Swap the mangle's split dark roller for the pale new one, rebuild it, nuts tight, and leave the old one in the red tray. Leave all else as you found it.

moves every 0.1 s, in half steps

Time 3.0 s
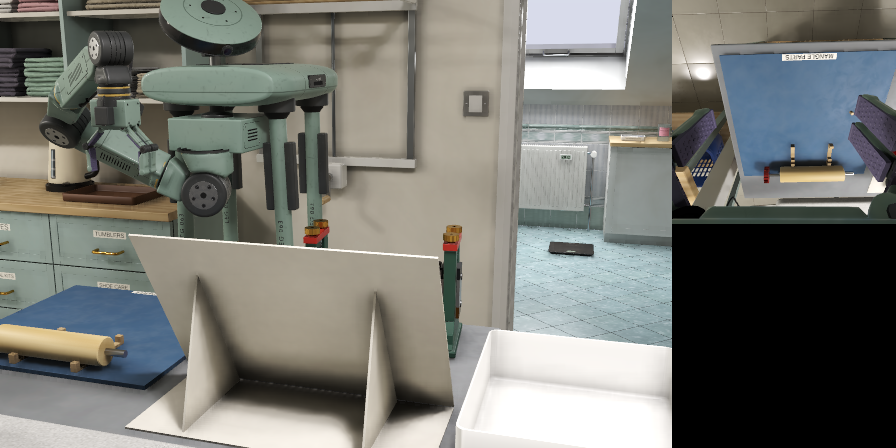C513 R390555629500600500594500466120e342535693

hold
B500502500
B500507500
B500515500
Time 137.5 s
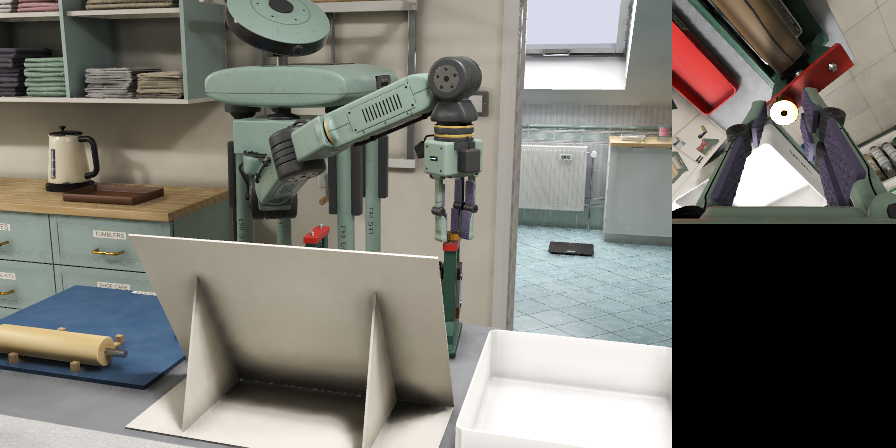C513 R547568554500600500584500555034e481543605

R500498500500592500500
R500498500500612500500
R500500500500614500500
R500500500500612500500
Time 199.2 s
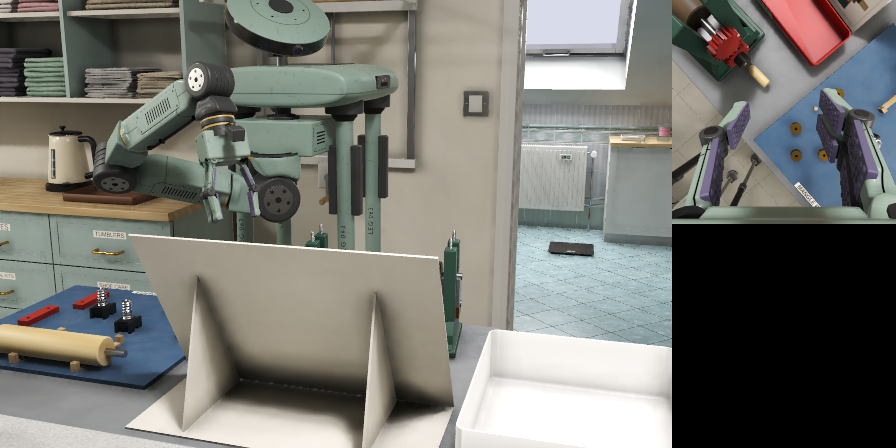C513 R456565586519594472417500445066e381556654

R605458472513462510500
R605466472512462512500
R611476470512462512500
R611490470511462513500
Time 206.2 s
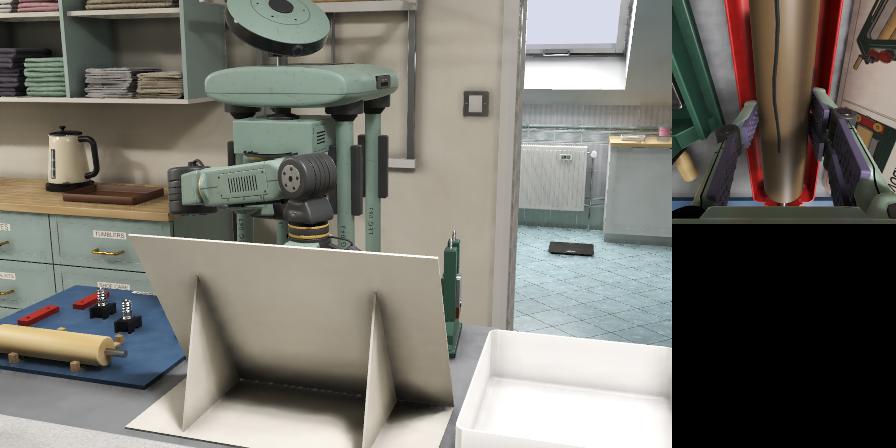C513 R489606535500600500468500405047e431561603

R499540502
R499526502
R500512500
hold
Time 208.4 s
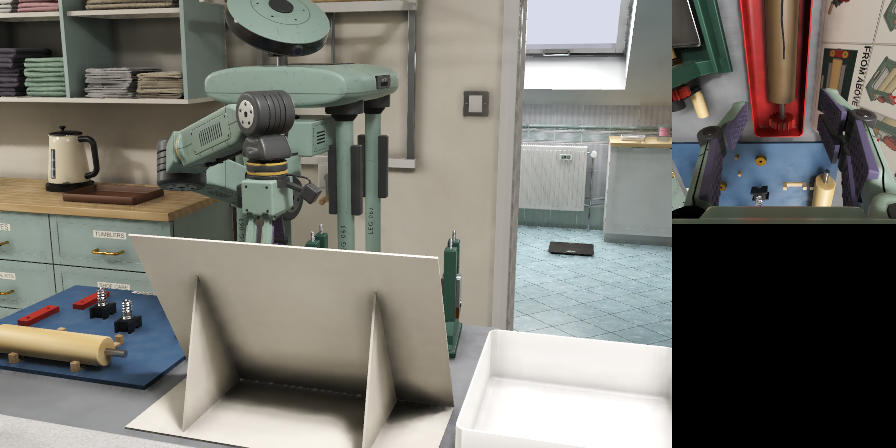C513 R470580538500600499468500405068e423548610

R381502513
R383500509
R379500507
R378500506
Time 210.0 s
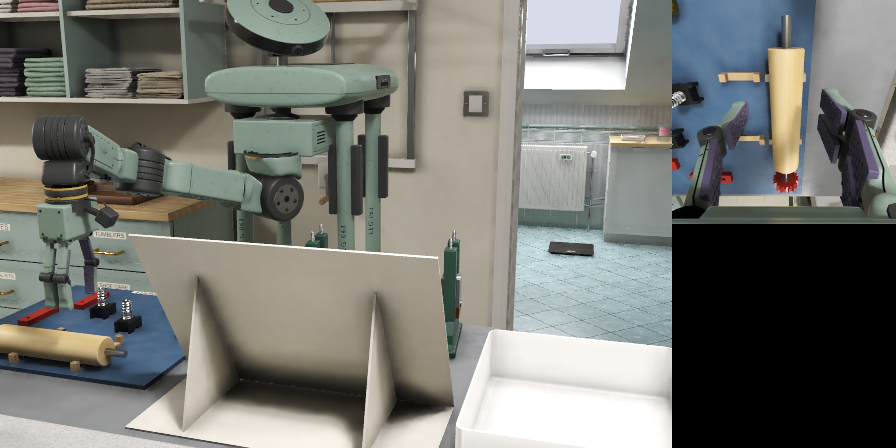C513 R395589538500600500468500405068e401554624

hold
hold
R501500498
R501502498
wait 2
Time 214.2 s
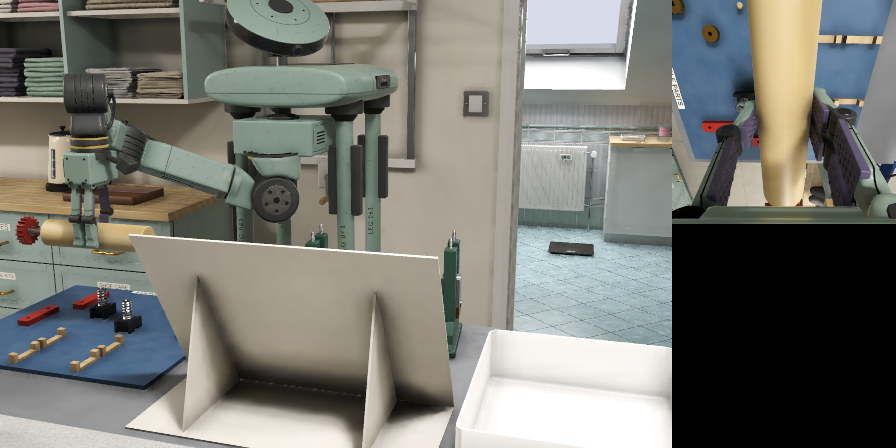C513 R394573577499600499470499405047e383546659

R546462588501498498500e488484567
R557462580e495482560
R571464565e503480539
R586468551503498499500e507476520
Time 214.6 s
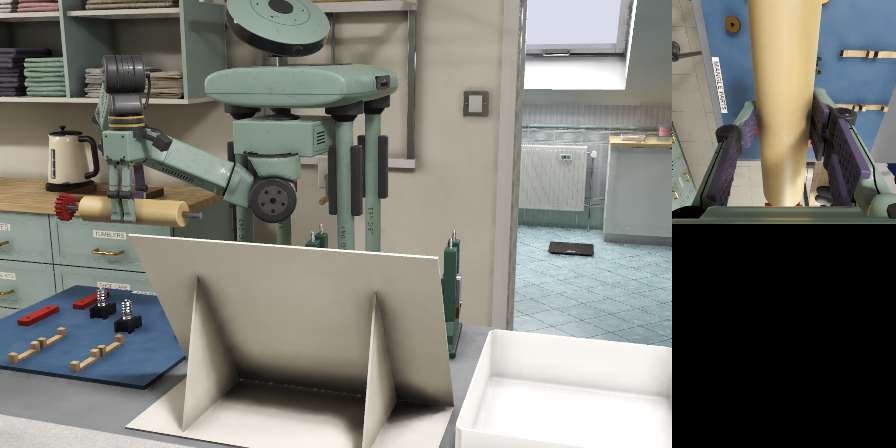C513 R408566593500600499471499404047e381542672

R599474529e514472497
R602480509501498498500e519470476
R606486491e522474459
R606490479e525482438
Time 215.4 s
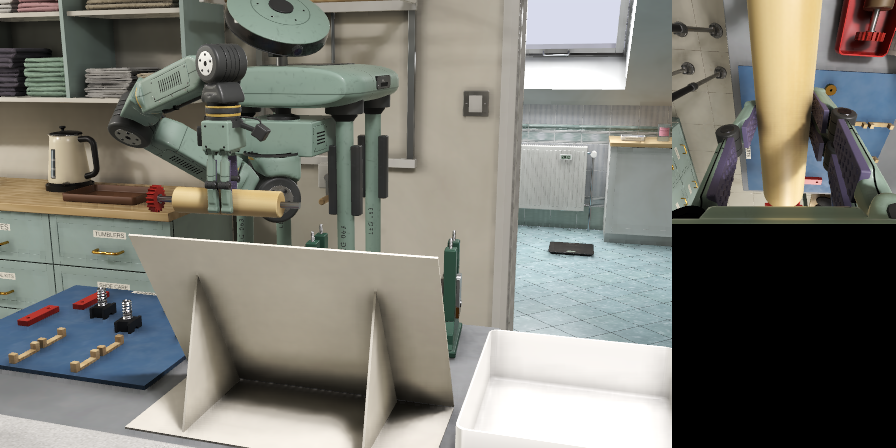C513 R452562588500600500473500404047e393531653

R603492468498498499500e547502414
R600494469e551508414
R603494471500498500500
R601494471e565500427
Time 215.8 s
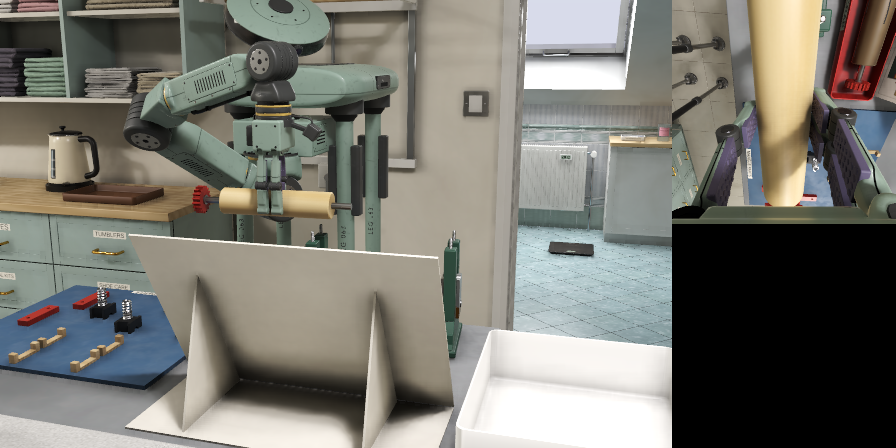C513 R475561582499600500474500403047e406530635

R601492471498498499500e567510426
R599494470e573502436
R599494470e580492448
R603494471e588490454
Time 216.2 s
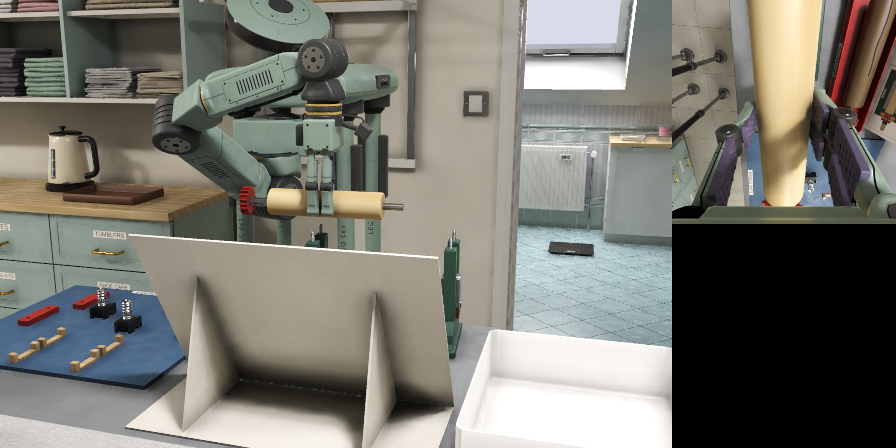C513 R497561575500600501475500403047e422530620

R602494470498498499500e590496458
R599496470e590516451
R582518476e570528456
R557546483
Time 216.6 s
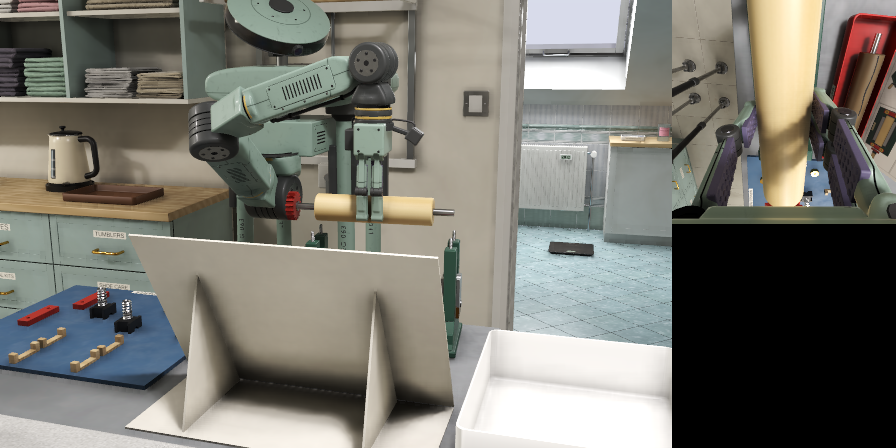C513 R517564570500600500476500403047e441533611

R529570490
R507580497
R498572499
R497546501
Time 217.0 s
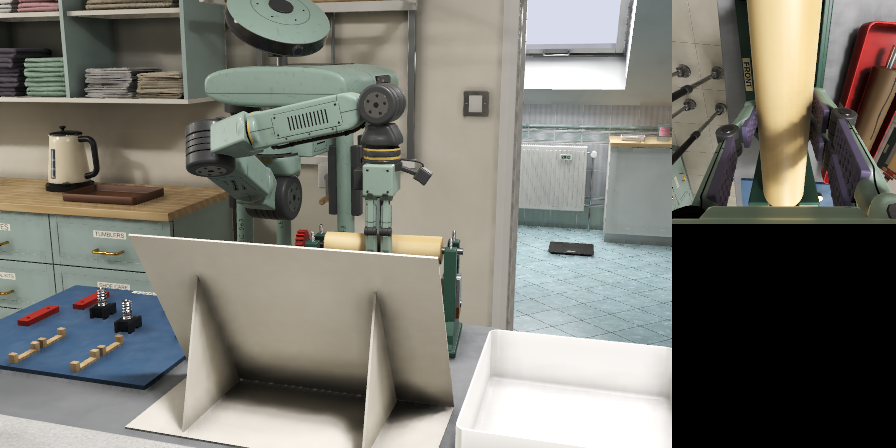C513 R519580569500600500476500403047e440540607

R499520502
hold
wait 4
R499494502
hold
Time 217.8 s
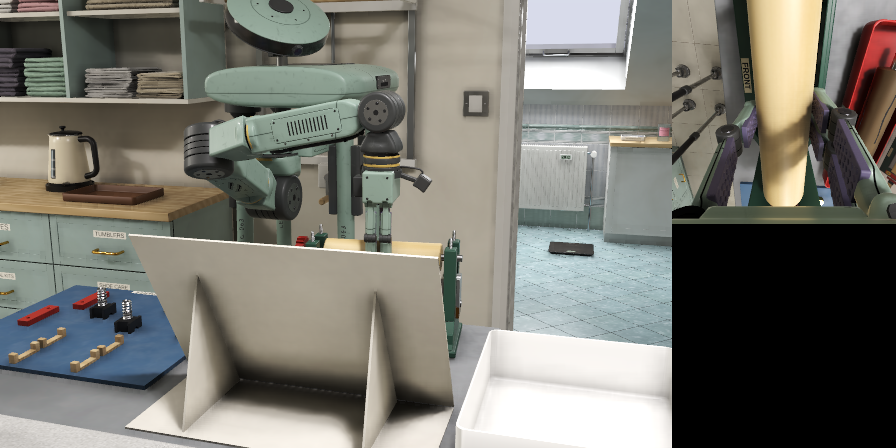C513 R519582569500600500476500403047e439542607

hold
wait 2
R500500500
R500504500
R500506500
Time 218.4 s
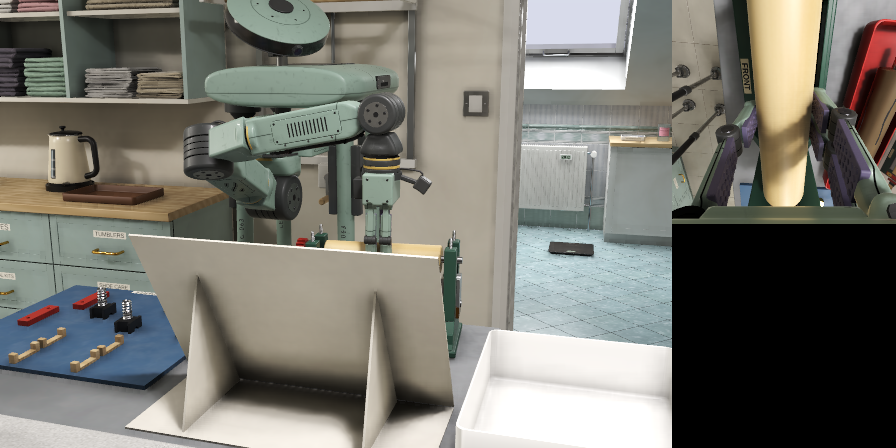C513 R519583569500600500476500403047e439542606

R499504502
R499504502
R500504500
R498506499
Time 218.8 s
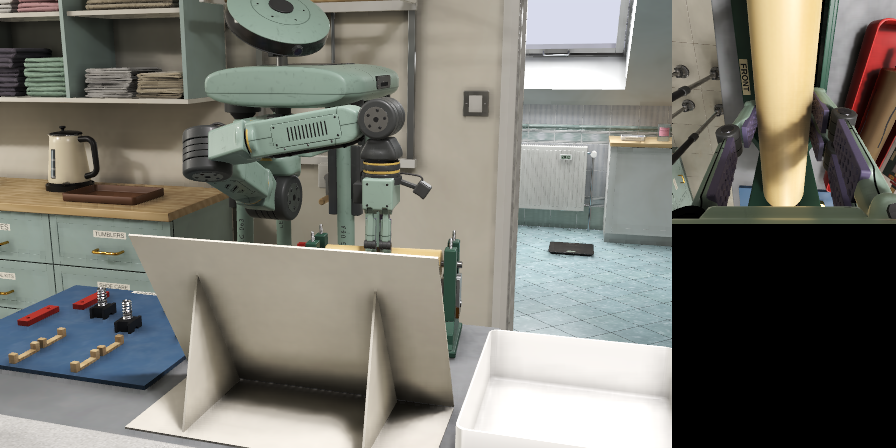C513 R519585569500600500476500403047e439543606

R500506500
R499506502
R499504502
R500504500
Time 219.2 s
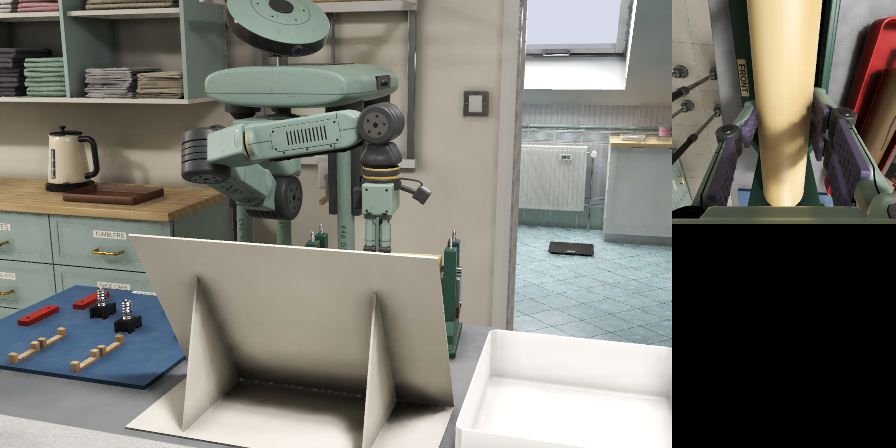C513 R519588569500600500476500403047e438544606

R500506500
R501506503
R499504502
R500504500
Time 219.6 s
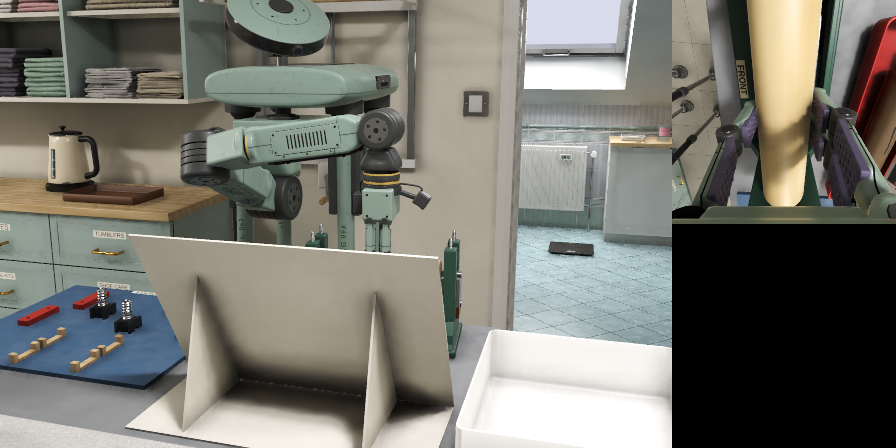C513 R519590569500600500476500403047e438545606

R500502500
hold
hold
R500496500
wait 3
R500500500500500500513
hold
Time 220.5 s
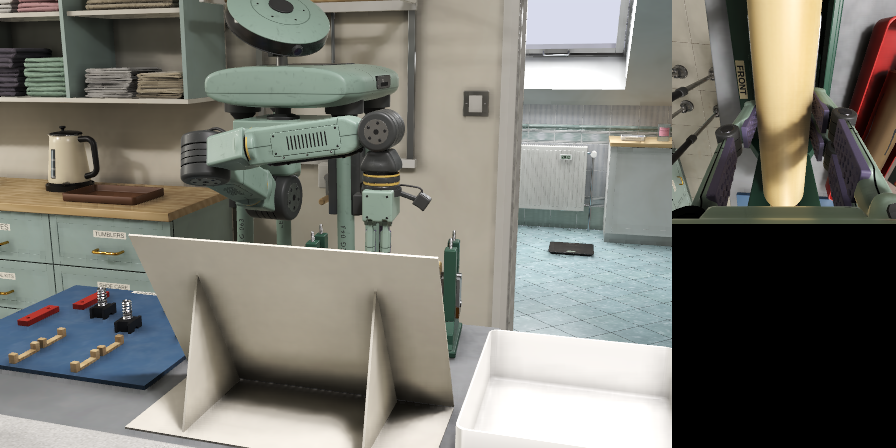C513 R519590569500600500476500403049e438545606

hold
hold
hold
hold
R500494500
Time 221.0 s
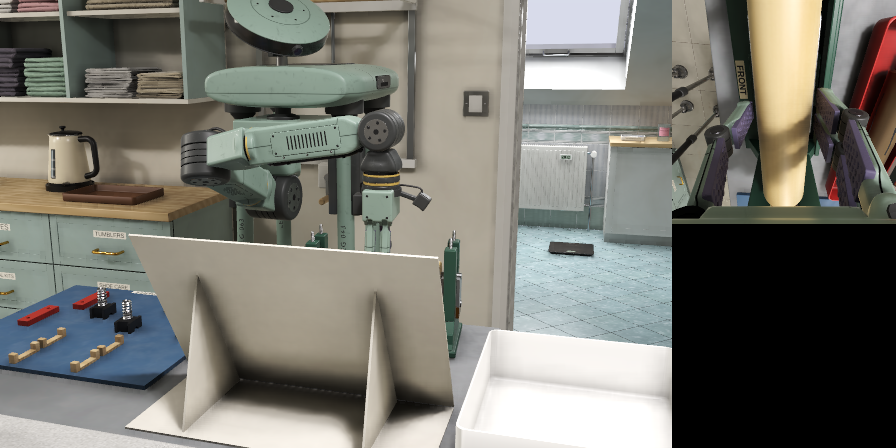C513 R519590569500600500476500403060e438545605

R500482500
R499464502
R499442502
R499420502499506497486
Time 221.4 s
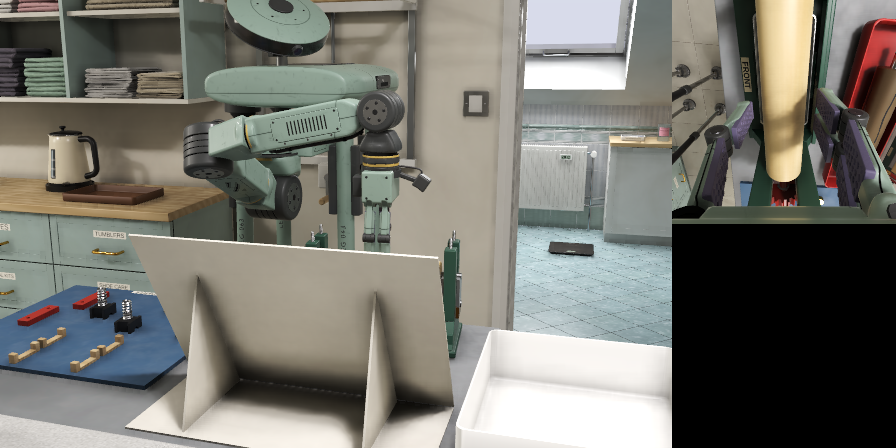C513 R519580569501600500475500403060e439542607

R493400503498518492500
R473402507495528488500
R433432518494532487500
R400464527494534487500
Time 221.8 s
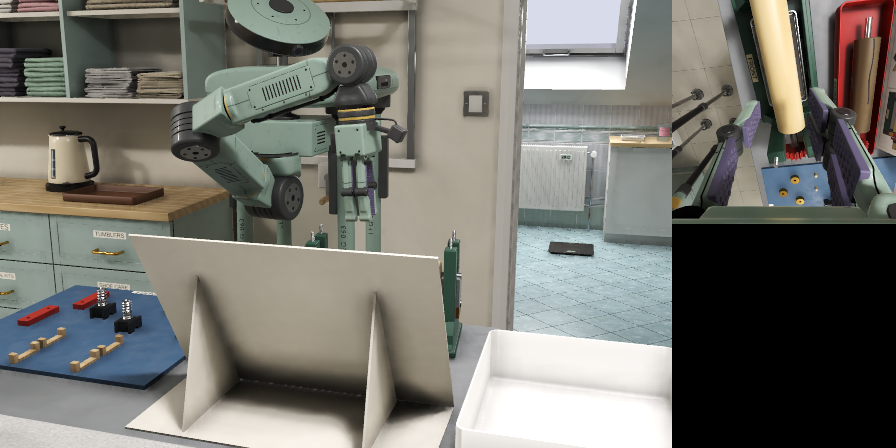C513 R509562572509599495455499410046e432533614

R385486529493536484500
R380496533492538486500
R378500532491536488500
R378504532491536488500
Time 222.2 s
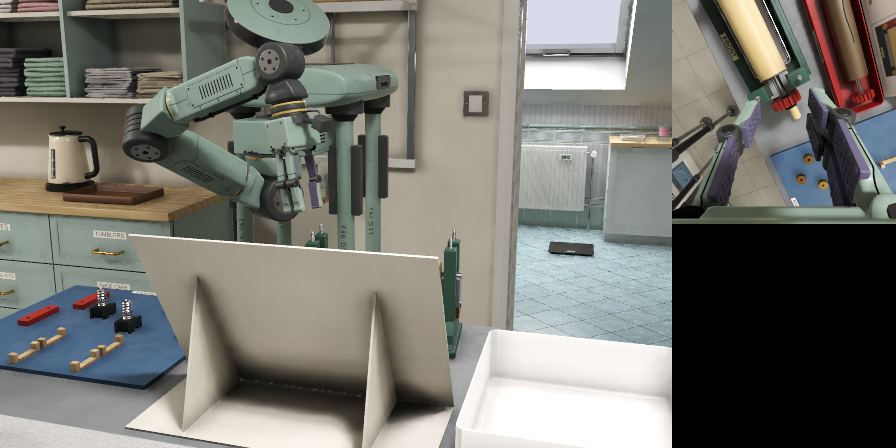C513 R483561579517597483432499426046e405536631

R381512532491536488500e402542595
R381524532488538488500e409552602
R384536531487536490500
R385540529486536492500
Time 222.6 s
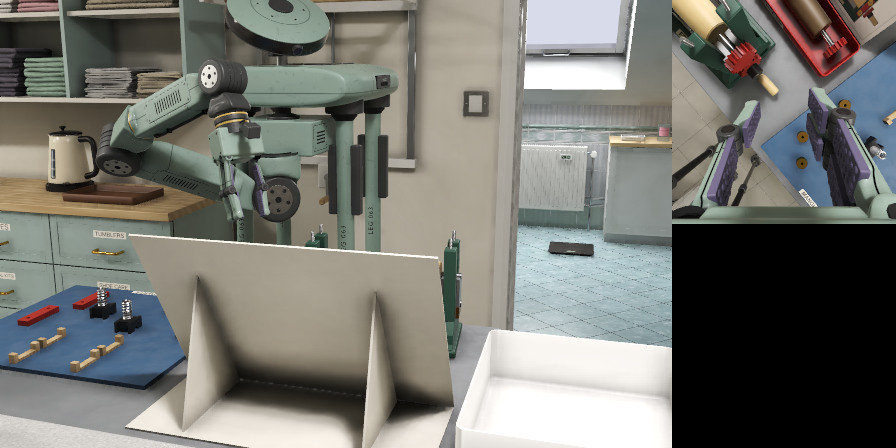C513 R456566585519593469414500448046e384546654

R382542530485538494500
R387542530487536495500
R387544530487536495500
R387542530484536495500
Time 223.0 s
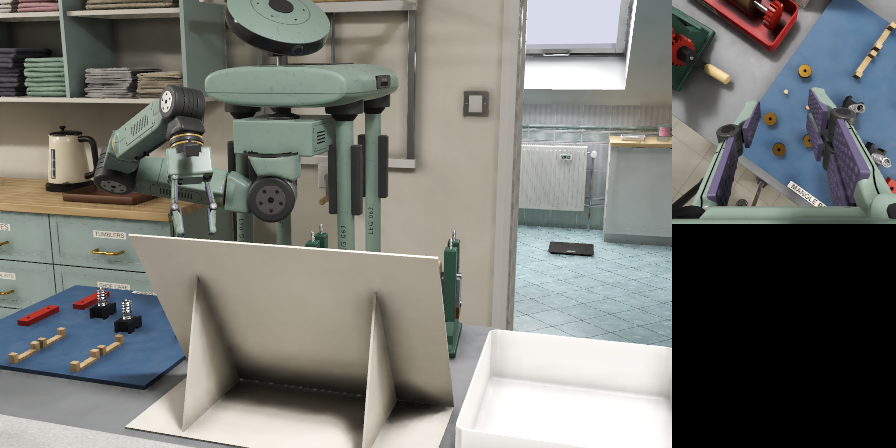C513 R431576592513588453403501475046e374561681

R384542531483536497500e493576614
R387542530484536500500e503576604
R387542530486538501500e512570598
R386542532486538501500
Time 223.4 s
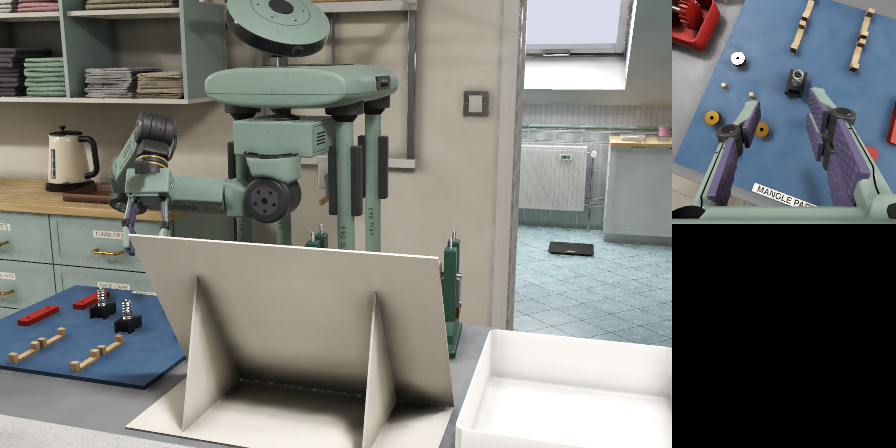C513 R405585598499581441400501502046e374578705

R389544530485536502500
R407548524486532503500
R441552516491522504500
R470546508493512503500
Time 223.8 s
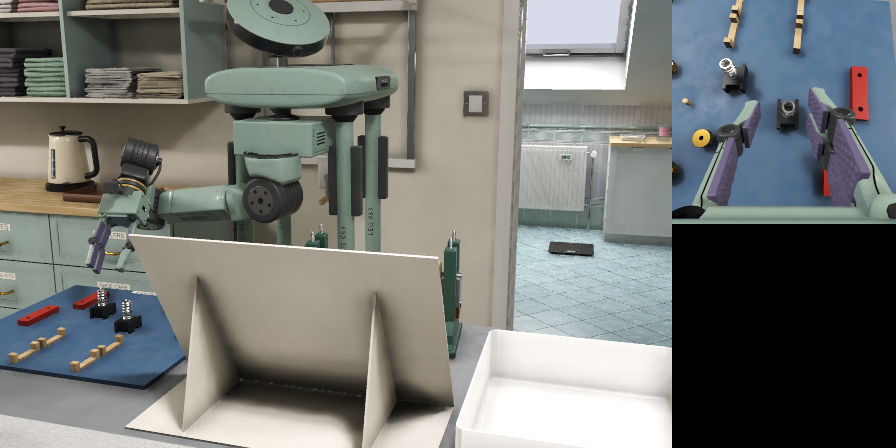C513 R388596603485575435403500522046e380592720

R489524503497506501500
hold
hold
hold
hold
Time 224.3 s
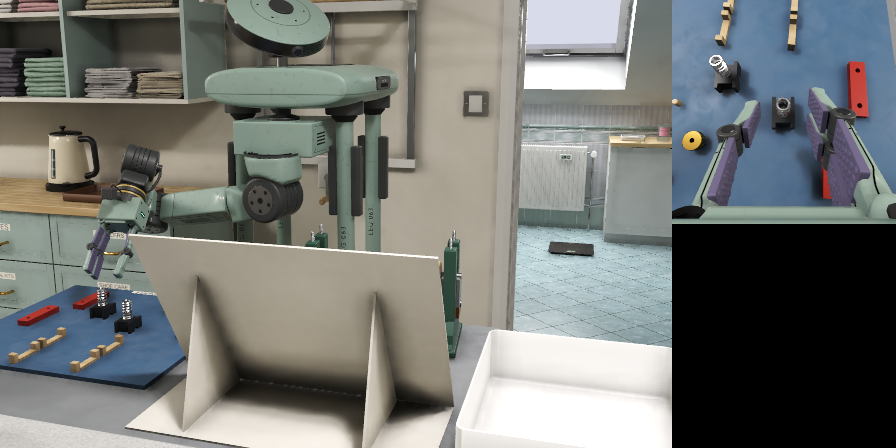C513 R387598603484574435403500524046e381595721

hold
R500502500
hold
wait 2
R501526498
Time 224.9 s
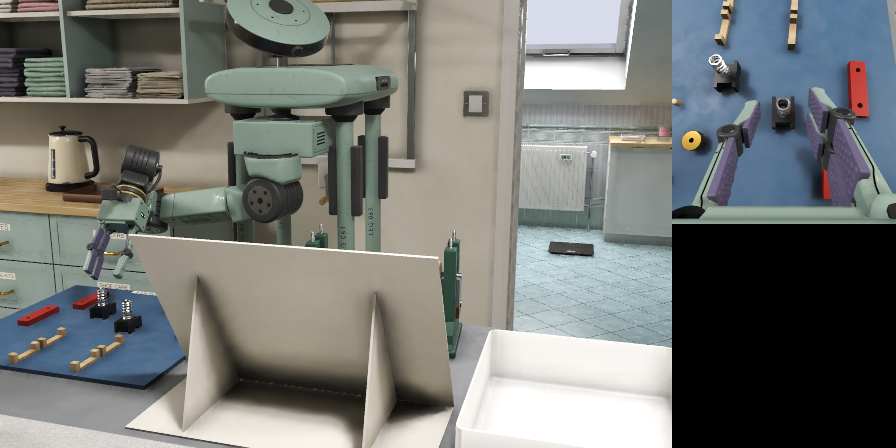C513 R387598603484574435403500524046e381595721

R503552499
R502558501
R502552501500498500500
R500534500
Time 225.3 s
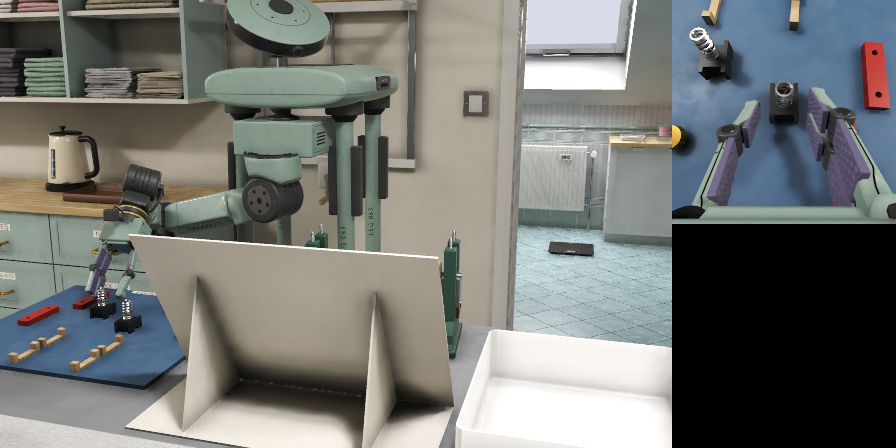C513 R388610603485574435403500523046e384603723

R500516500
hold
hold
R500500500500500500460
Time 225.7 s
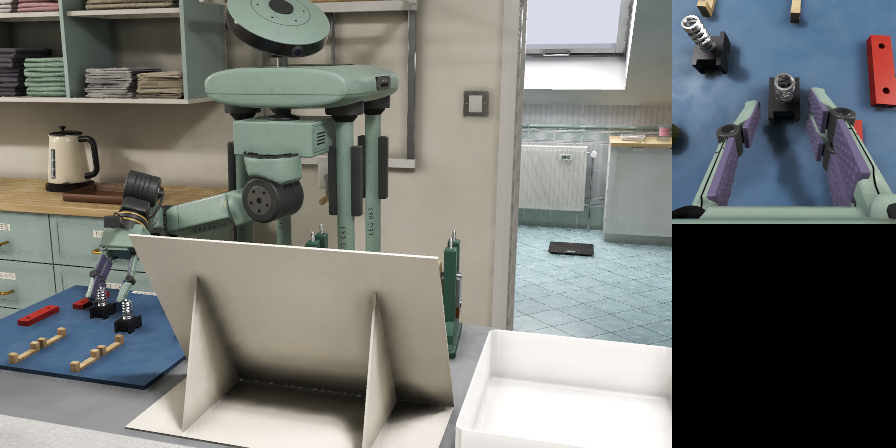C513 R388612603485574435403500523046e385605724

R500500500500500500460
R500500500500500500460
R500500500500500500460
hold
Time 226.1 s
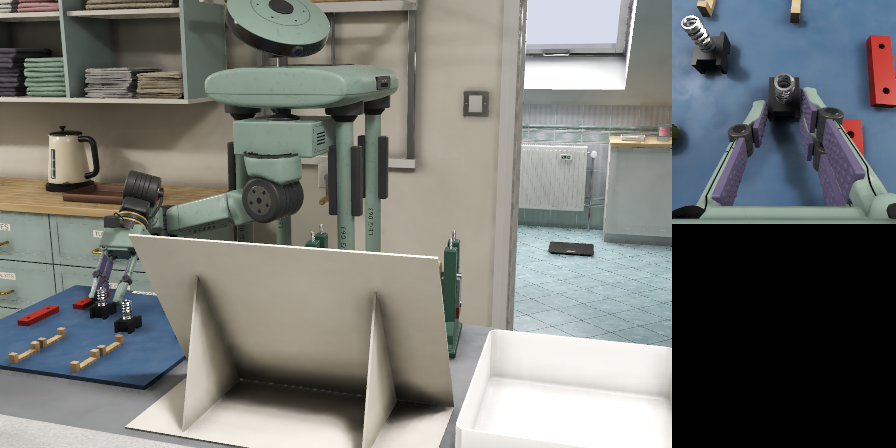C513 R388612603485574435403500523031e385605724

hold
hold
hold
hold
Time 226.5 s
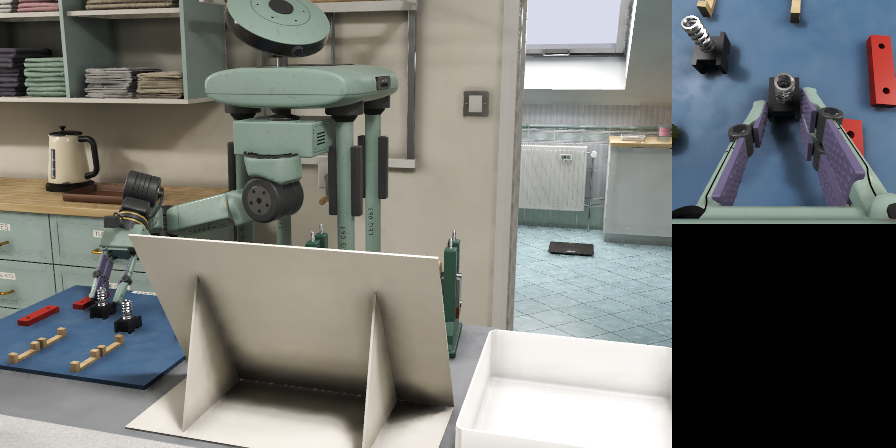C513 R388612603485574435403500523031e385605724

hold
R500466500
R502430501
R508408498
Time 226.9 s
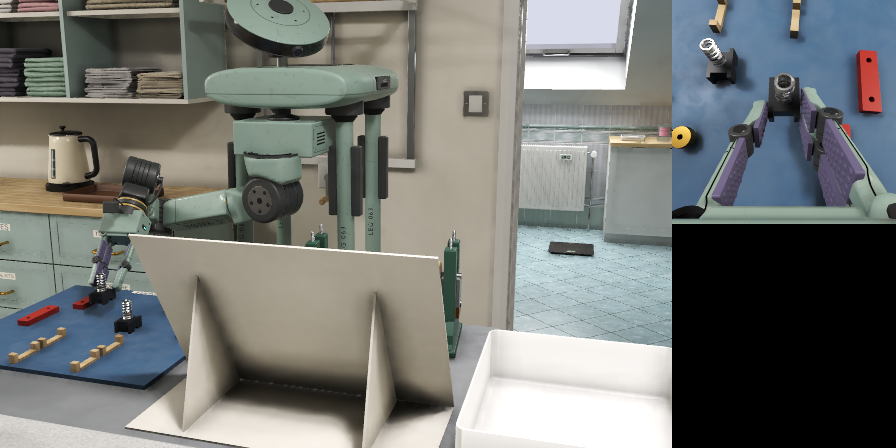C513 R388602603485575435403500523031e382600722

R519402495
R546412490
R572428485
R590450481
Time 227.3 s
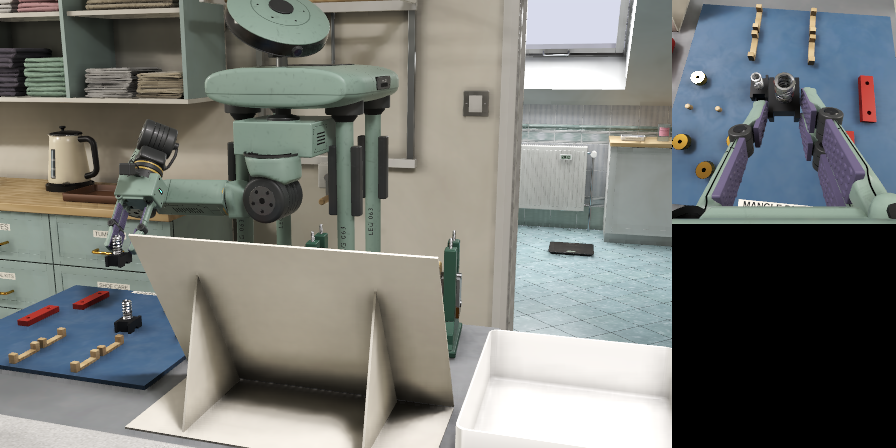C513 R400584601484574435403500523031e377583715

R597464481
R600470480500500500500
R601468479
R601468479
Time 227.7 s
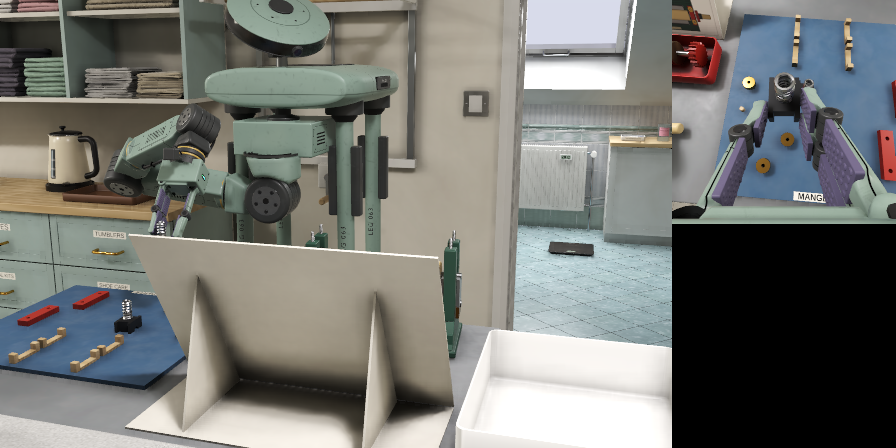C513 R422577597484575435403500524031e374566700

R597470481e504426414
R598470479
R598470479
R600468480e537418410
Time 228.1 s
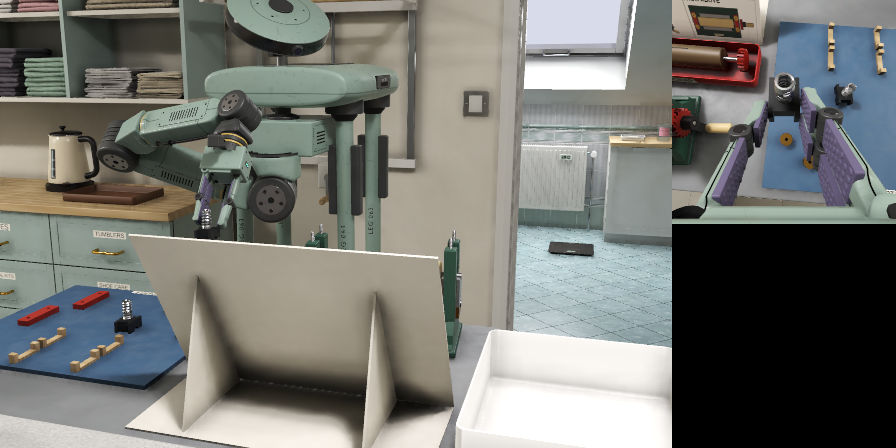C513 R445570592484575435403500524031e378548680

R600466480e542440390
R600470480e550452385
R601472479e561460382
R599478478e568472382
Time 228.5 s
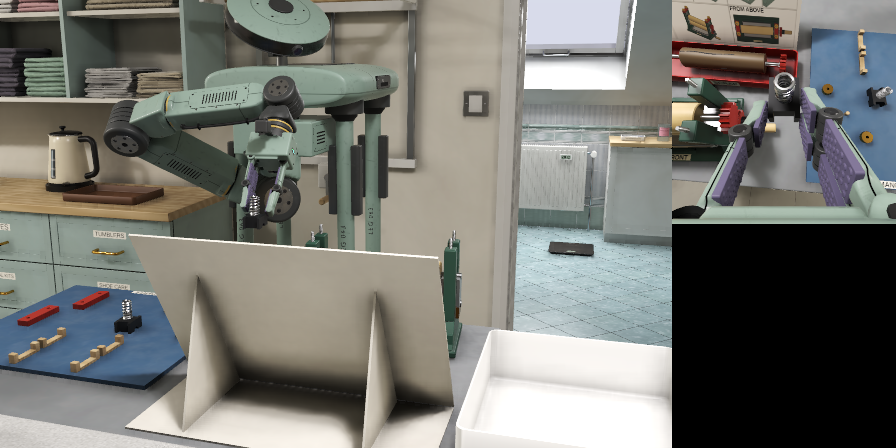C513 R467564588484575436403500524031e389535655

R600484476e576474392
R601490474e584478399
R606494475e591482405
R601498474497500501500e593492414
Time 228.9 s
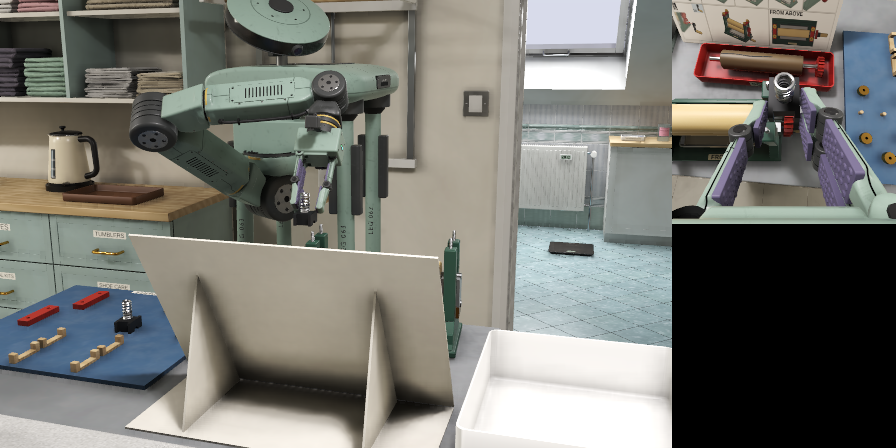C513 R490562583484575436403500524031e408530632

R601500474e596500420
R604500474e600490438
R603498475e600498445
R603498475e603512445
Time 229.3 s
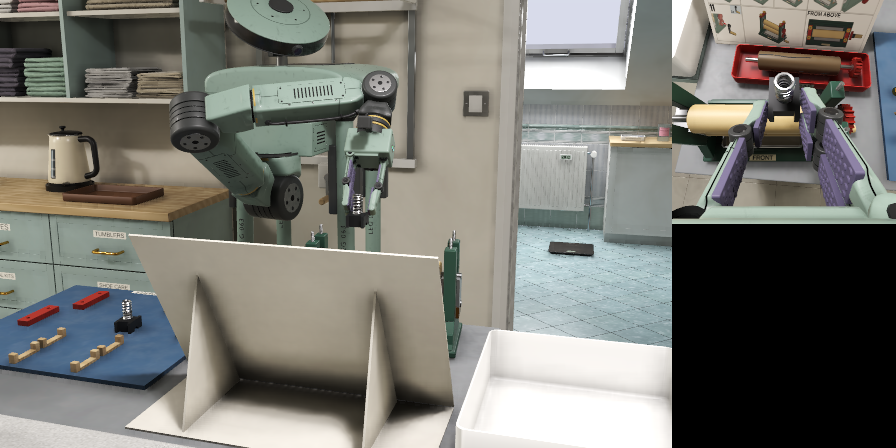C513 R513562577483574435403499524031e431529617

R602500473e598506461
R605500472e601498474
R604500474
R601500474
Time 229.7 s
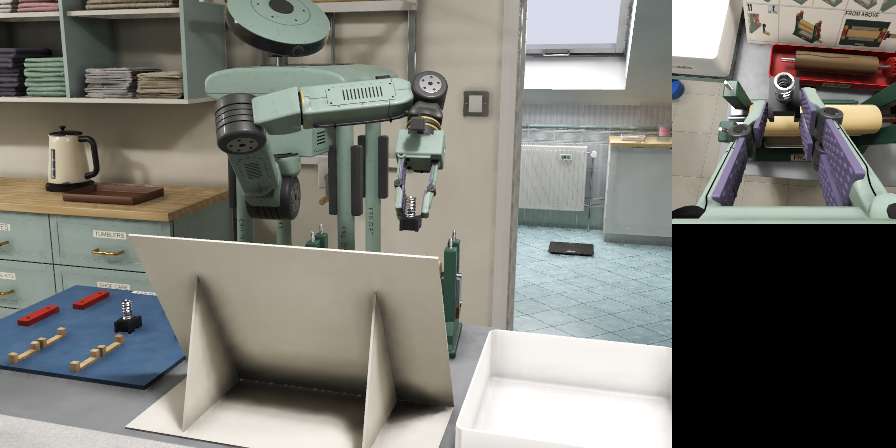C513 R536562571483574435403499525031e454530610

R597502474
R575516479
R548530486
R520522493
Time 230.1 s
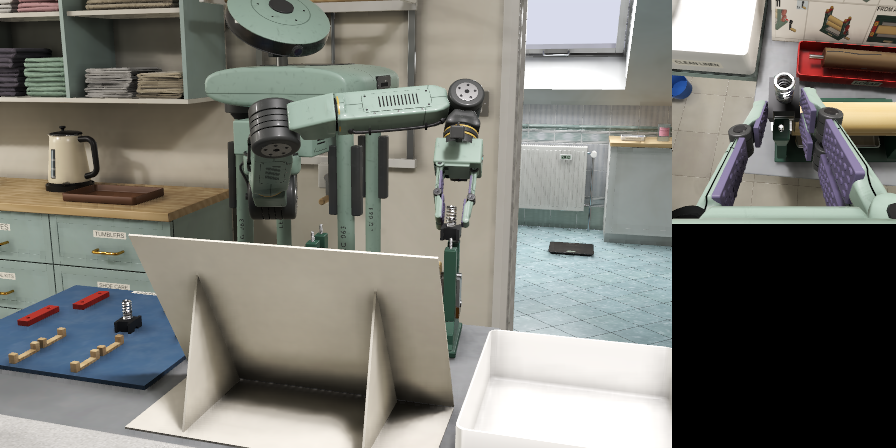C513 R550567568483574435403499524031e470532609

R504508498
R499500502501500498500
hold
hold
R500500500
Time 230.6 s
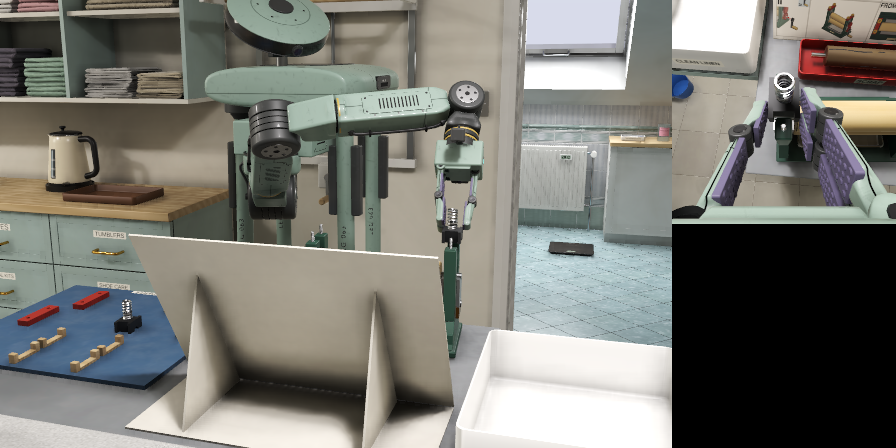C513 R550567568484574435403500524031e471532609

R500502500
R500506500
R500510500
R500510500
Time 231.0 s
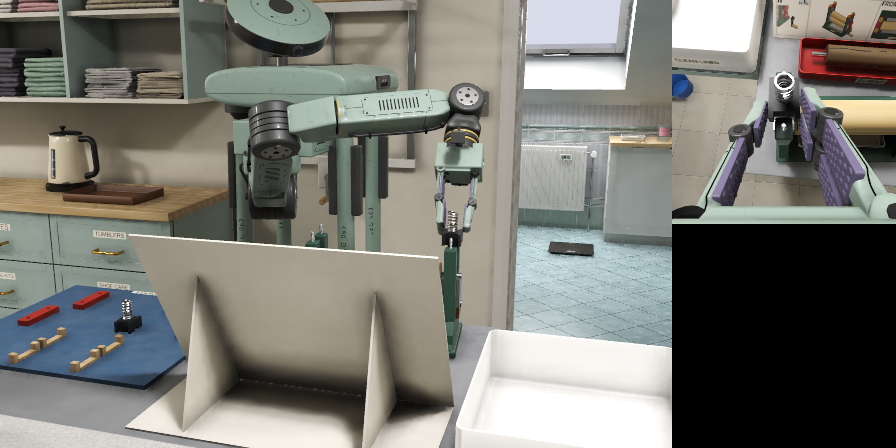C513 R551568568484574435403500524031e471533608

R500510500500498500500
R500510500
R500510500
R500510500
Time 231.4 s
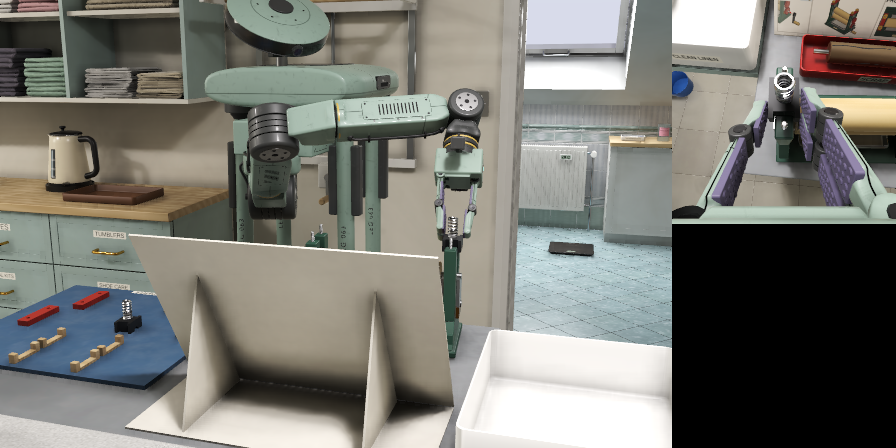C513 R551571568485575435403500523031e470534608

R500510500
R500510500
R500510500
R500510500
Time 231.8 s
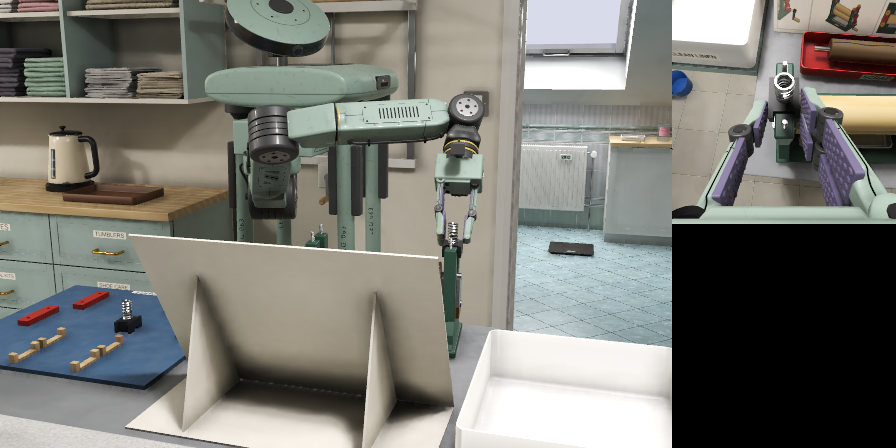C513 R551573568484575435403500523031e470535607

R500510500
R500510500
R500510500
R500510500
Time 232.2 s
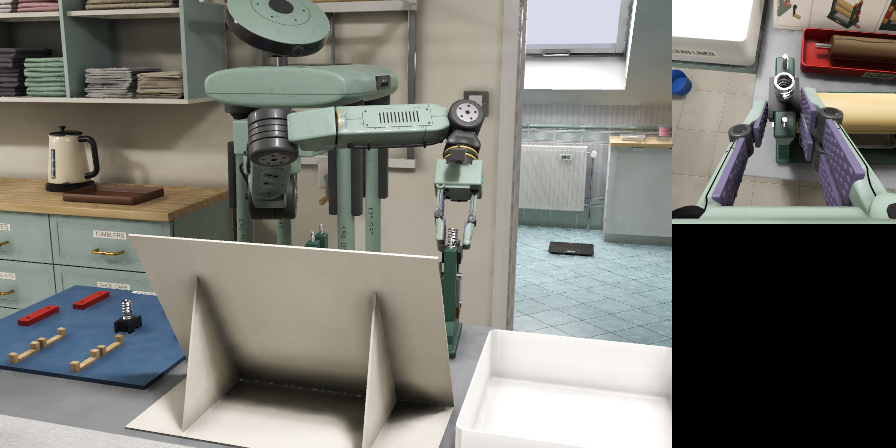C513 R551576568484575435403500523031e470536607

R499510502
R499510502
R500510500
R500510500
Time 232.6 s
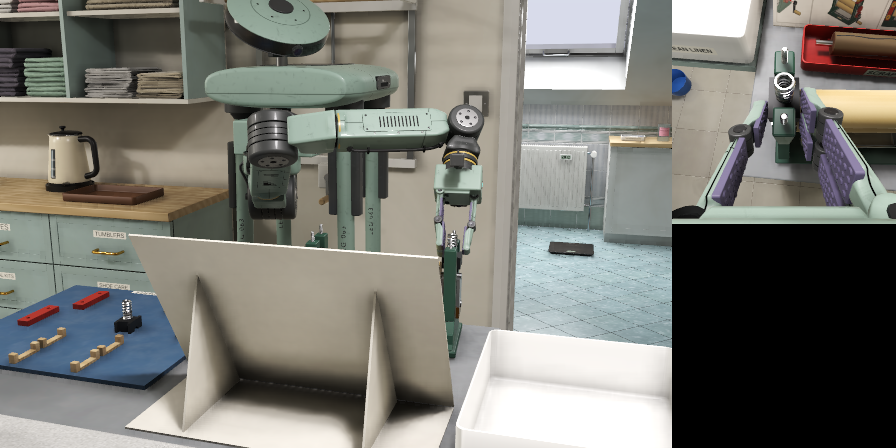C513 R551578568485575435403500523031e470537606

R500510500
R500510500
R500510500
R500510500
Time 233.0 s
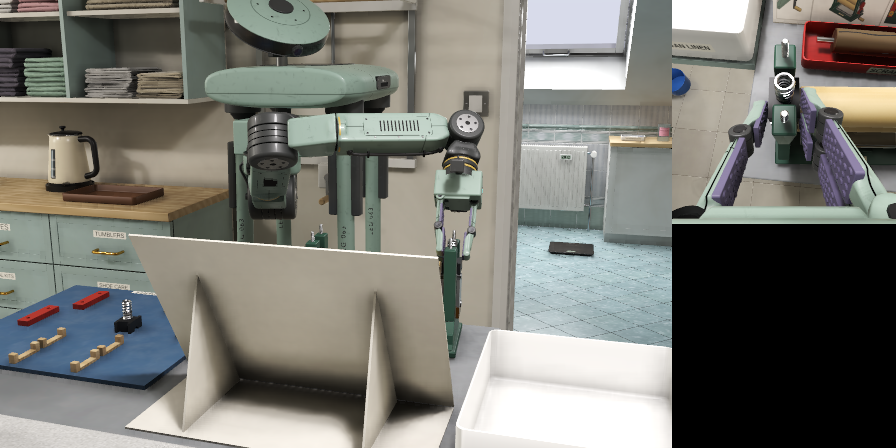C513 R551581568484575435403500523031e470538606

R500510500
R499510502
R499510502
R500506500
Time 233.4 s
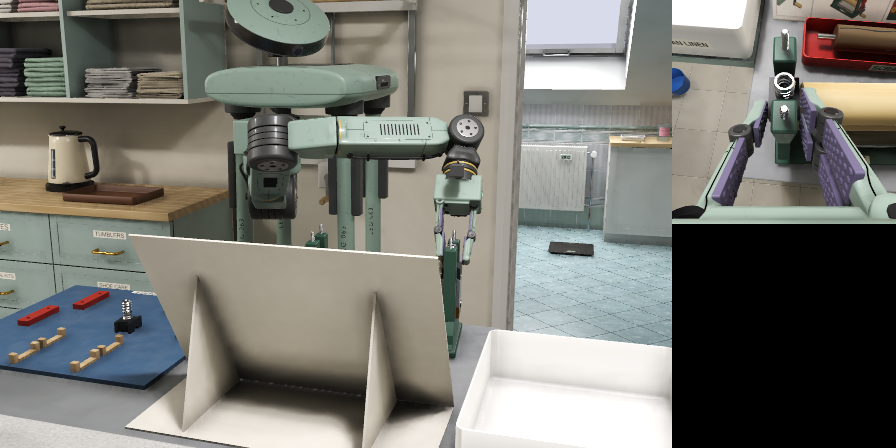C513 R551583568485574435403500523031e470538605

R500500500500500500500
hold
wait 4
R500500500500500500513
hold
